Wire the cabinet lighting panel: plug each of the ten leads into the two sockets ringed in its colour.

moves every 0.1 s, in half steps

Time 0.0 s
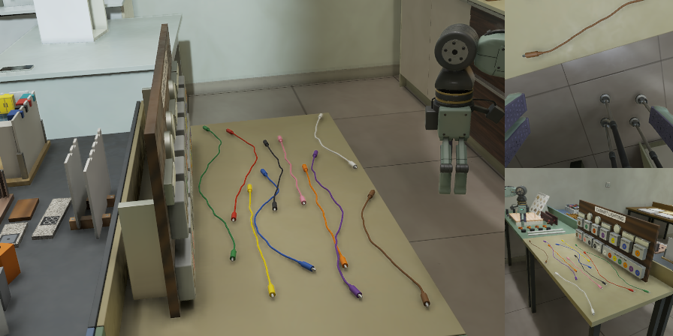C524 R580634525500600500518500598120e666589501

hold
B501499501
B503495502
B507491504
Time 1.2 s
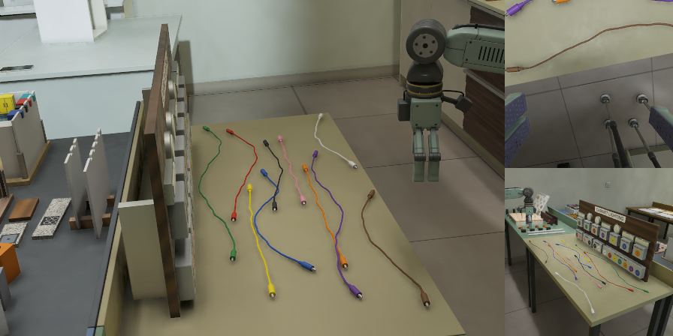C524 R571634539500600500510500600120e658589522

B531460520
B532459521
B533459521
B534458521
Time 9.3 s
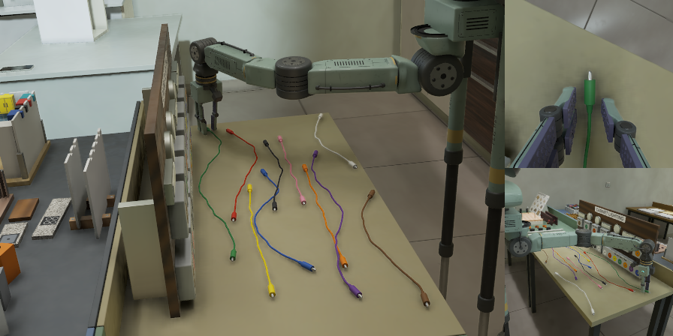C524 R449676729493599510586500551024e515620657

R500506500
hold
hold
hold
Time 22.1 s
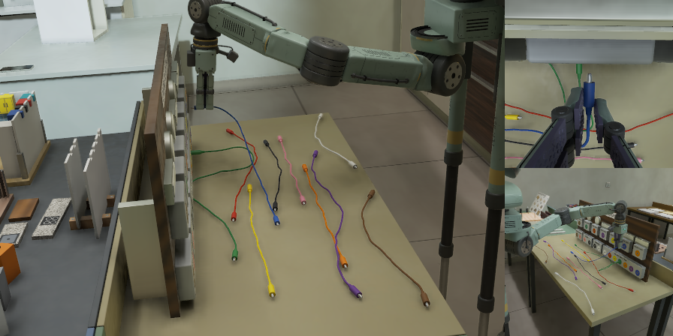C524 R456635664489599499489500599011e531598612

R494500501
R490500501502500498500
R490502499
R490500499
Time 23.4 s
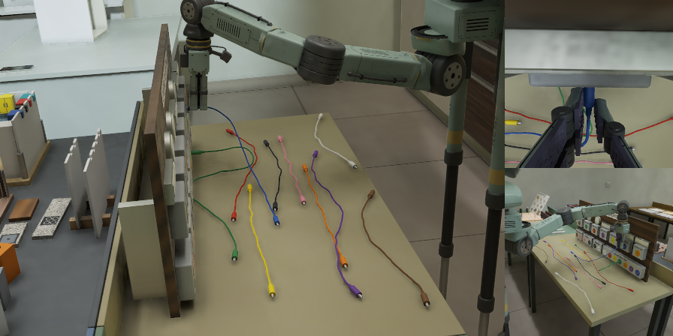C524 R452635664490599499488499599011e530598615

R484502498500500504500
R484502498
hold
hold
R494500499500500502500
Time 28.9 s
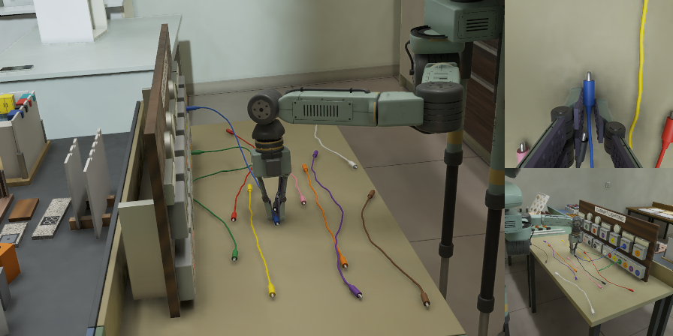C524 R499676581502599488401500486012e586614569

hold
hold
hold
hold
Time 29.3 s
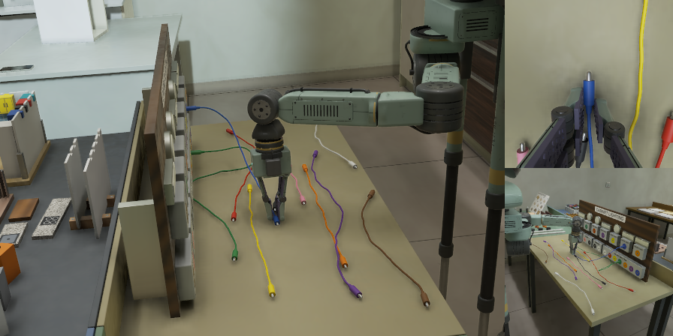C524 R499676581502599488401500486011e586614569

hold
R504484502
R509468509
R521452527500504500500
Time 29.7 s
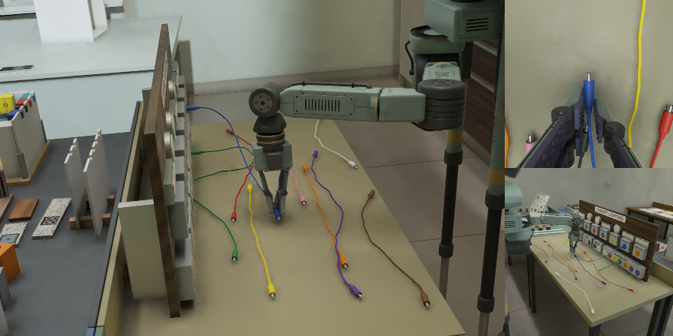C524 R500671582502599488401500486011e587613569

R533444544502510500500e524468499
R542440566502520500500e524464501
R548442587500528498500e518468502
R542450598500534498500e508474503
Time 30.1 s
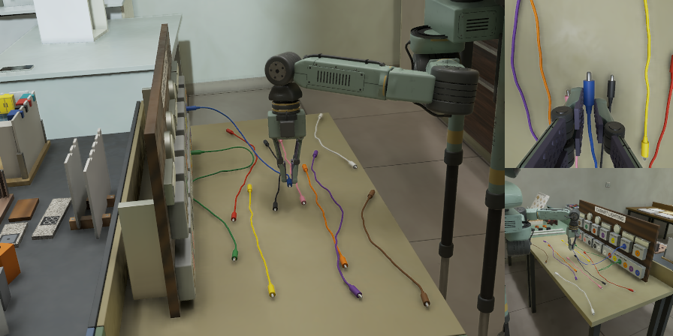C524 R509658599499599487400499503011e592606569

R537456607502538498500e491476507
R526462614502540498500e473480509
R517466621502542498500e454478514
R507472620500540498500e437478520
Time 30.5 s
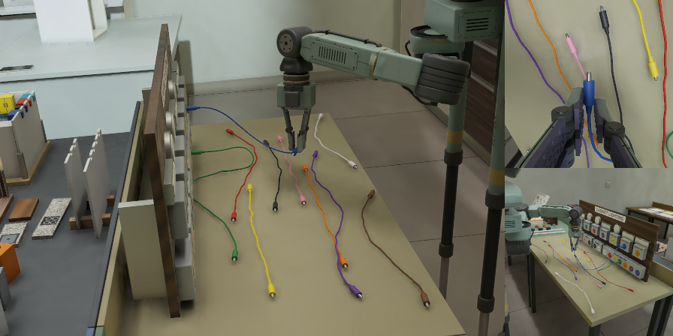C524 R514650623496599488406500533011e587600571

R501476621502540498500e424482527
R491480624502540498500e411482535
R483484623502540500500e406482545
R473490620502540500500e403488552
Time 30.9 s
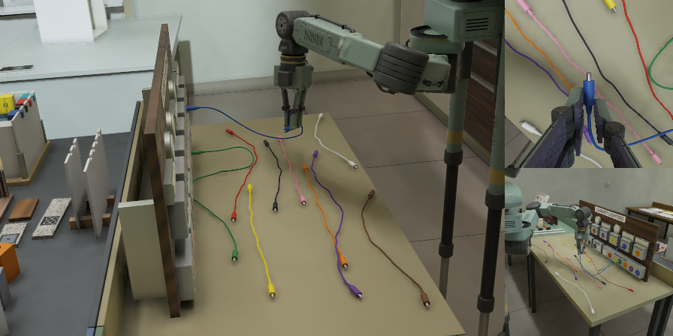C524 R512646650493599490420500560011e568596579

R464494614502540500500e402492562
R452500613502540500500e403496571
R442506610502540500500e408502577
R429512602502540502500
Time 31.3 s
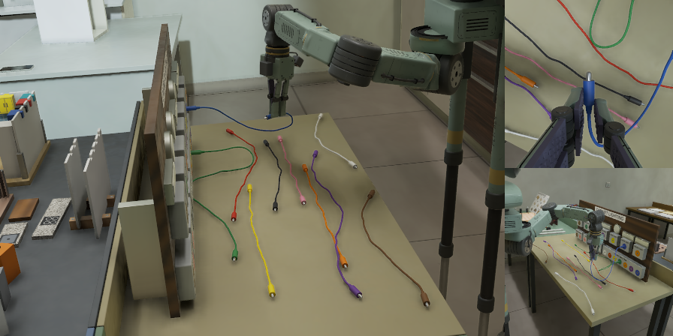C524 R501646674491599493442501581011e546595595

R418516593502540502500
R410522579502540502500
R405528569500538502500e443524573
R398534560500538502500e451524571
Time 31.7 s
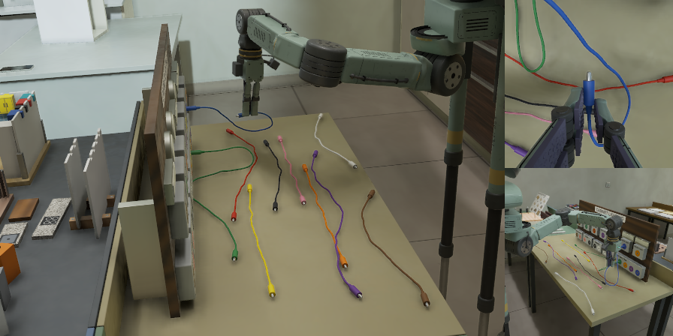C524 R481651692490599496468501595011e531599612

R395538551502538502500e455530571
R400540540502530502500e464532564
R410538529501522504500e471530557
R425534519500512504500e478522550
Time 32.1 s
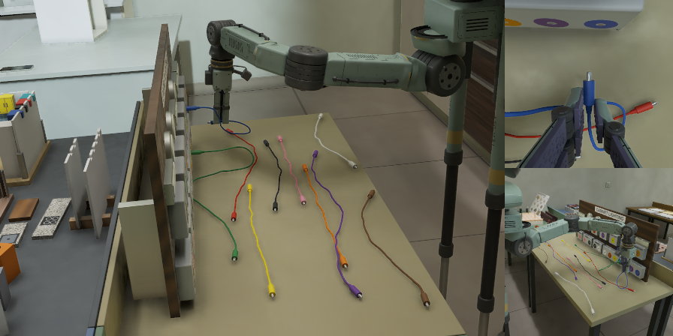C524 R461660700489599499488500599011e522606627

R440532513
R459526505
R476520499502500502500
R488510497
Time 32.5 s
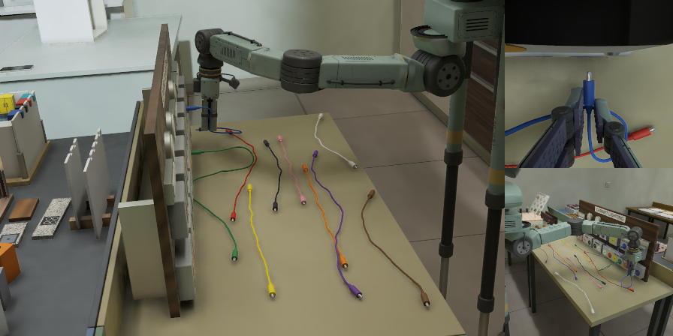C524 R453665702488599499489500599011e519610634

R494504497500500500500
hold
hold
R494500497
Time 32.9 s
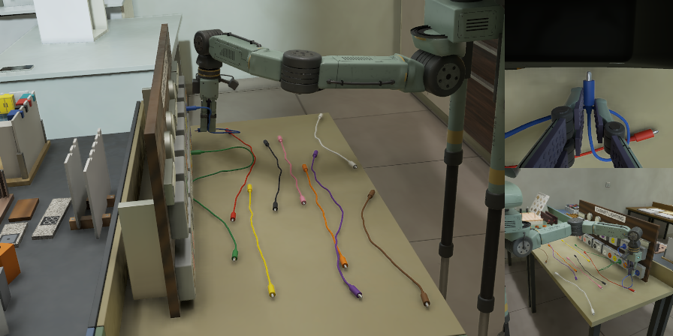C524 R452665701489599499489500599011e519610634

R488500497
R488500499
R490500501
R492500499
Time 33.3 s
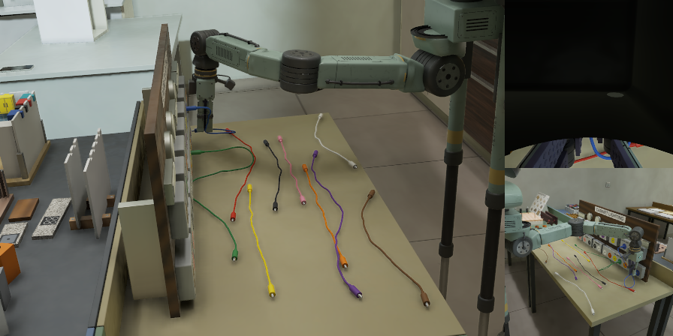C524 R450665701489599499489500599011e519610636

R494500499
R492500497
R490500499500502502500
R488500499499500506500
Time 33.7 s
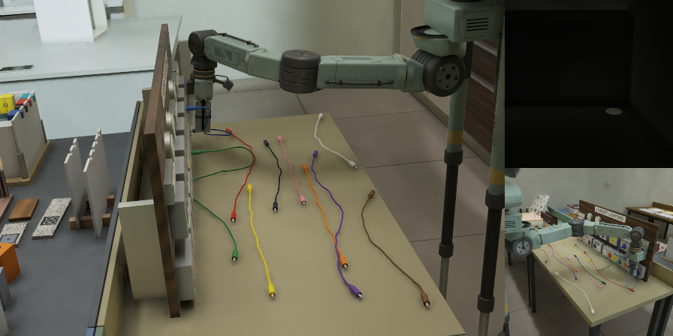C524 R449665701488599499490500600011e518611637

R486500498499500508500
R484498496499500508500
R484498496499500508500
hold
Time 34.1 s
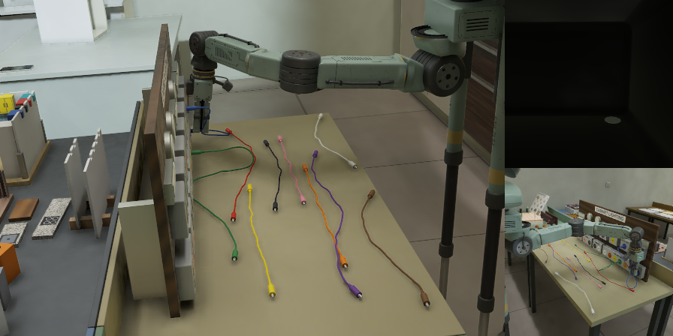C524 R447665701485599498490500600011e519611637

hold
R494498499
R498500500500500502500
R500500500
R502500500500500500500
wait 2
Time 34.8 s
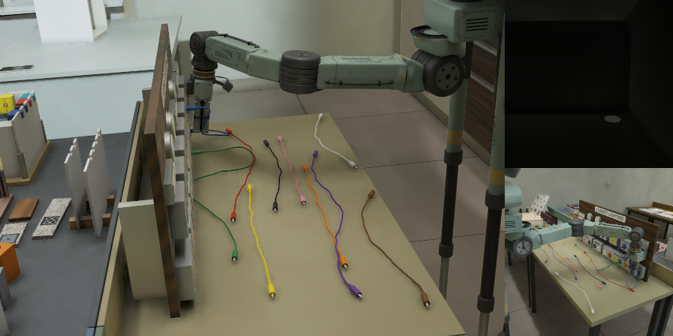C524 R447665701485599498490500600011e518611636

R502500500500500500511
hold
hold
hold
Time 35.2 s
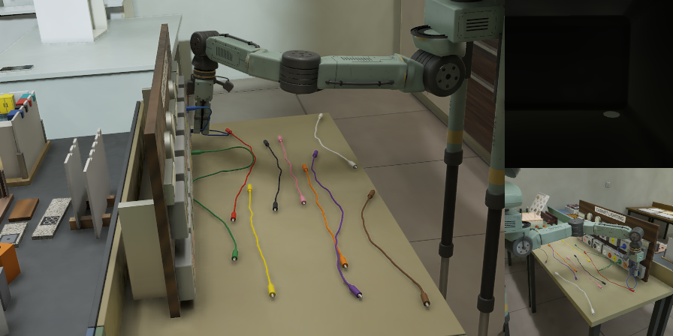C524 R448665701485599498490500600022e519611636

hold
hold
R502490500
R506474501e502480500
R508452501500508500500e504472499
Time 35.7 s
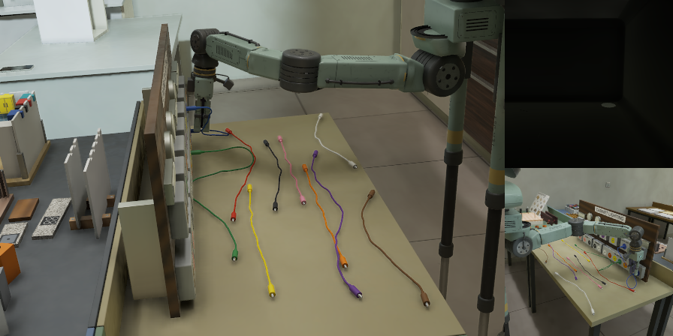C524 R448663701485599498490500600022e519609636

R508434501500524500500e506468497
R509424505500540498500e506468501
R511420509500554498500e505466505
R516430514500554498500
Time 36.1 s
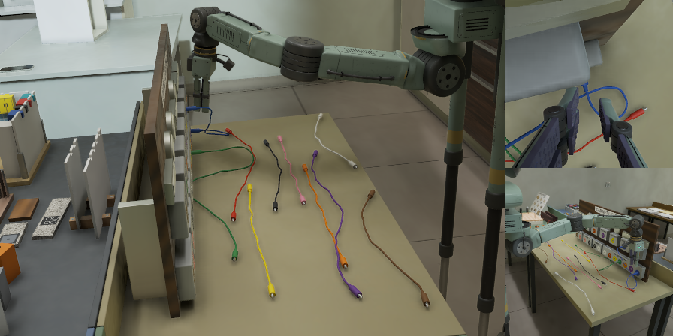C524 R450646702486599503519500598022e520602636

R522446521500548500500
R528472532498546500500
R537502541498548498500
R543532546500554498500e496520498
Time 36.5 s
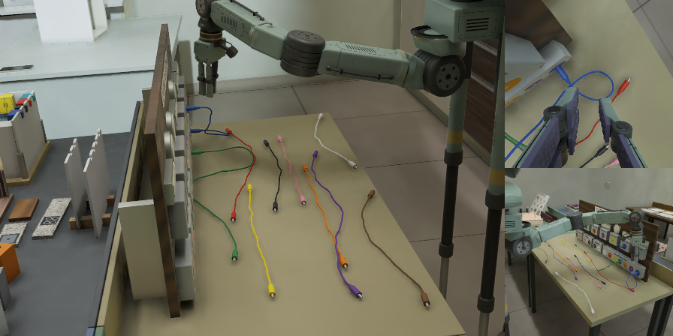C524 R457640709488599507554501584022e520600637

R545552546500562498500e494528497
R539562539498562498500e492534503
R530566534498558500500
R523566523500548500513
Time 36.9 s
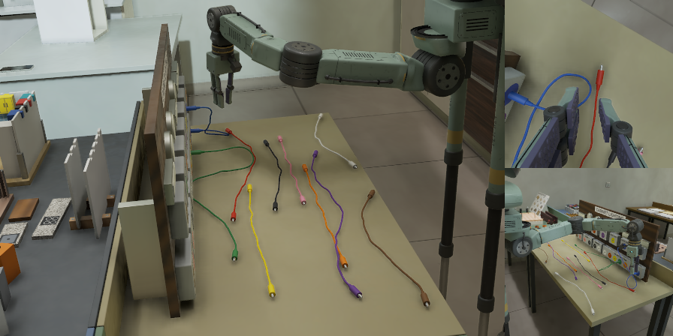C524 R465653718493599510586501551022e519607637

R514562514500532498500
R507552507500518498500
R504540502500508500500
R500522500
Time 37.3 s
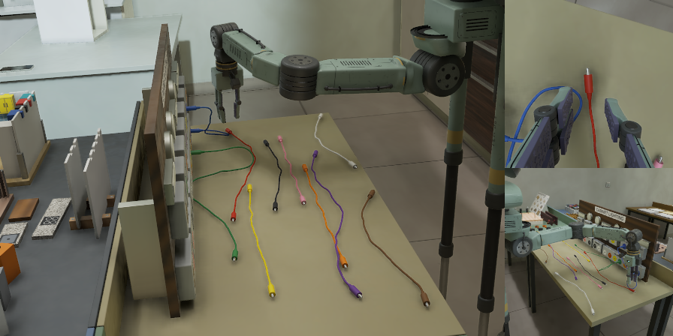C524 R467664720496599511593500536035e518615637

hold
R500502500
hold
hold
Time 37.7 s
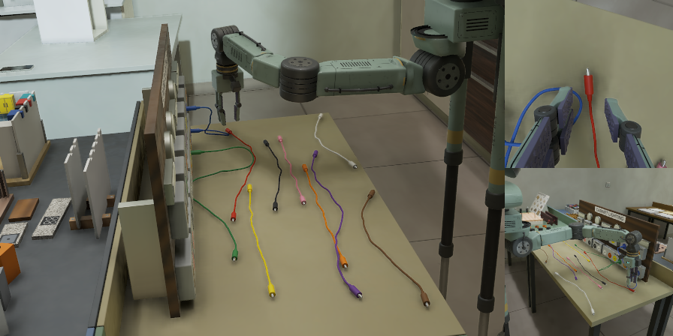C524 R467665720495599511593500536035e518615637

R502510502498498504482e500490502
R506520503493494509500e500492502
R506526503490492513500e500496502
R502528502488490513500
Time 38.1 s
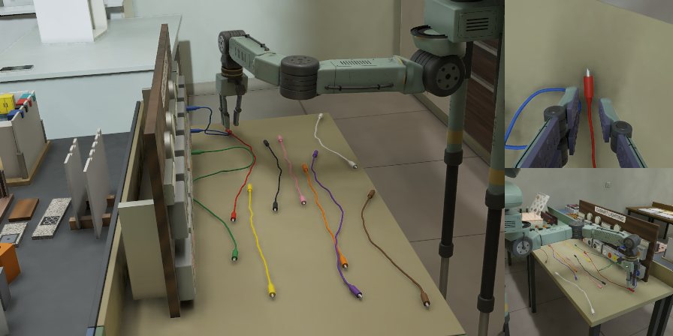C524 R468670720488599505591509540018e518614637

R500528502491492509500
R500526502495496505500
R498522498
R498516498
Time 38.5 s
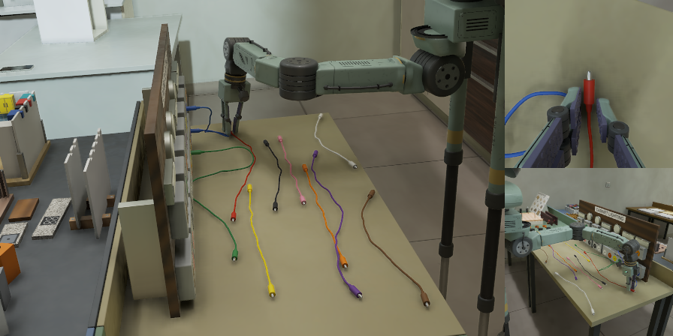C524 R468675720484599501589514543017e518616638

hold
hold
R500502500
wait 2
R500502500500500500483
R500504500
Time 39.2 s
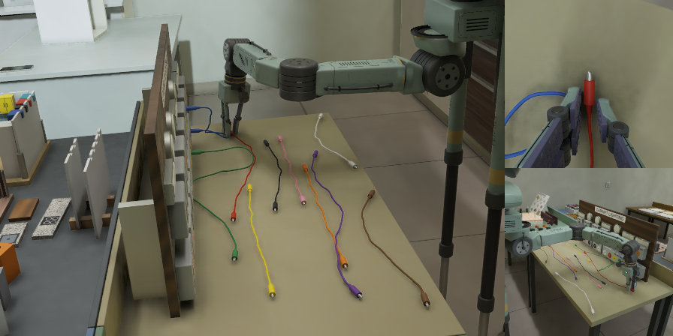C524 R468676720484599501589514542016e518616638

hold
hold
hold
hold
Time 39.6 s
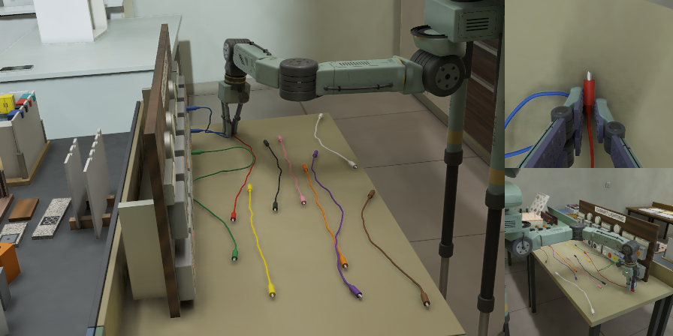C524 R468676720484599501589514542011e518616638

hold
hold
hold
hold
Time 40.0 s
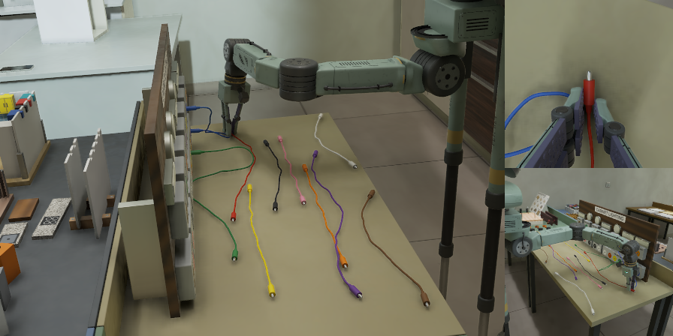C524 R468676720484599501589514542011e518616638

R502486500
R504464499
R503438490500496500500e505466493
R502418482500490498500e507454493
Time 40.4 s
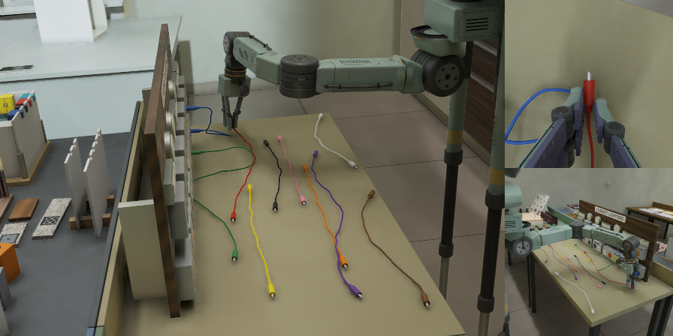C524 R468669719484599501589514543011e518612637

R499398472502480498500e512446485
R499388460502470496500e514444484
R498386447500464496500e516444484
R497388439500464496500e521444478
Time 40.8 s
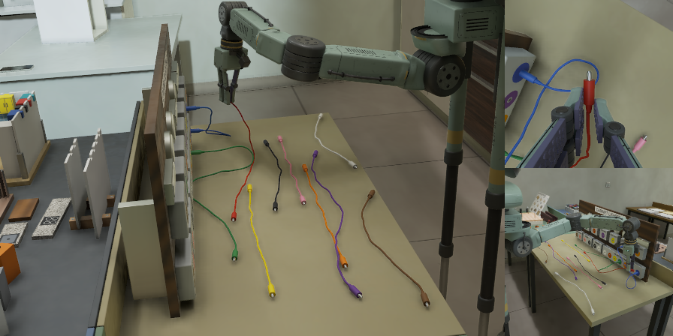C524 R468648712486599500581512558011e521600634

R495400427502464496500e524450471
R494412417502464496500e527458463
R492430402502464496500e528468453
R492446388502462496500e533476444
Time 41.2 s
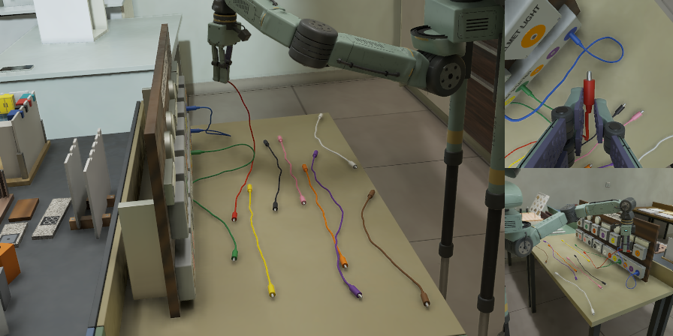C524 R467625692489599498559508580011e527591625

R492470382502464496500e534488438
R491488376502464498500e534500434
R491514380502464498500e537512432
R490536384502464498500e536520434
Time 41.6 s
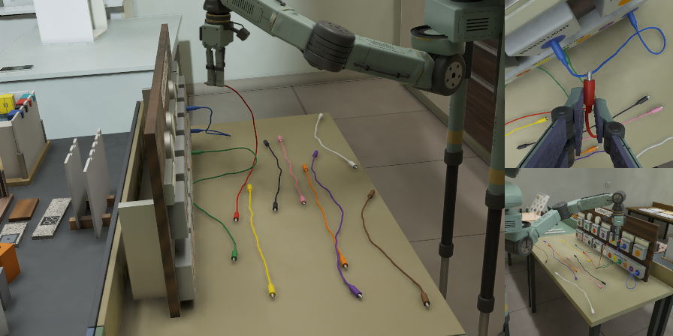C524 R465622665491600498534505594011e535591610

R491556392504464499500e534530436
R494574403504464499500e532542439
R492590414504464499500e529548447
R493602427502464498500e526550455
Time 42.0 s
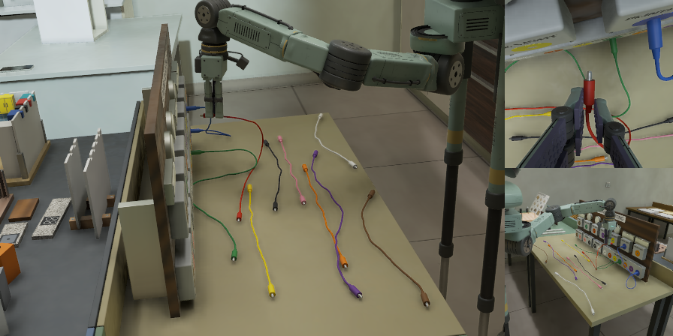C524 R464638643493600499507501600011e542599597

R493598443502470500500e518548466
R492592455502478500500e515546474
R490578469502488500500
R488562480500494502500
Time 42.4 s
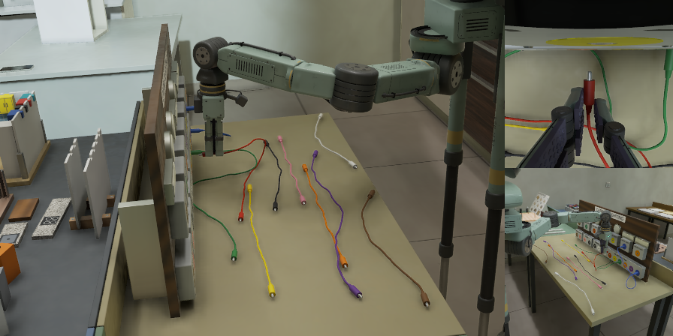C524 R462656633493600500490500600011e545609591

R489544489
R491528495
R494512497
R498504500
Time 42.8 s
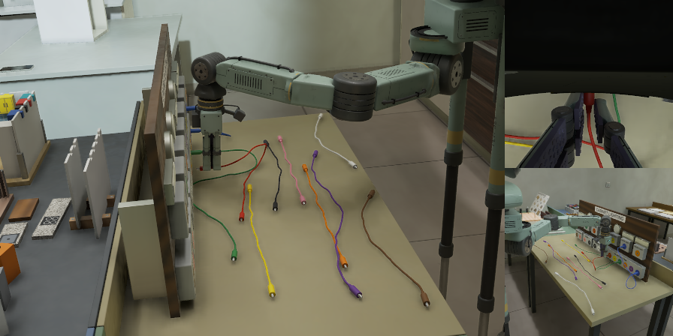C524 R460665631492600499489500599011e545613591

hold
hold
hold
R494498499
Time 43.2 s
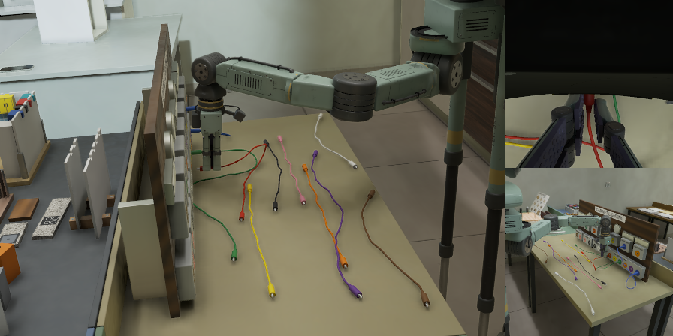C524 R460665631492600499489500599011e545613591

R488498499
R488498501
R490500501
R492500499
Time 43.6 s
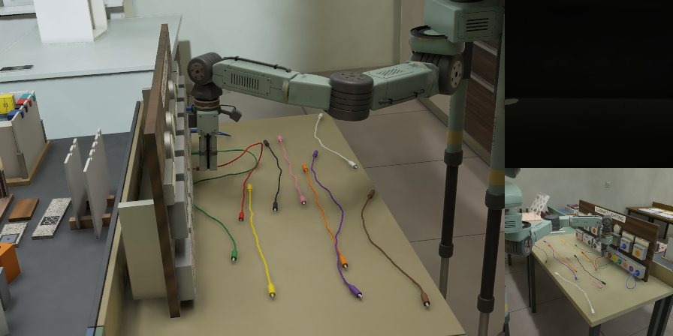C524 R457665631492600499489500599011e543613593

R494502499500498504500
R492502499499498506500
R490500499499500506500
R488498499499502506500
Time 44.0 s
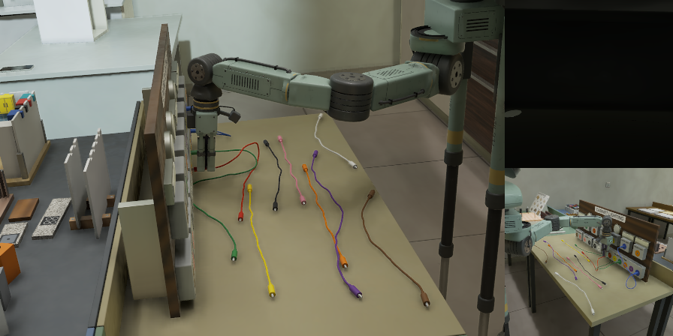C524 R456665631490599499488500599011e543614592

R488496499499500508500e504494497
R486496498501500510500e509494493
R484496498501500510500
hold
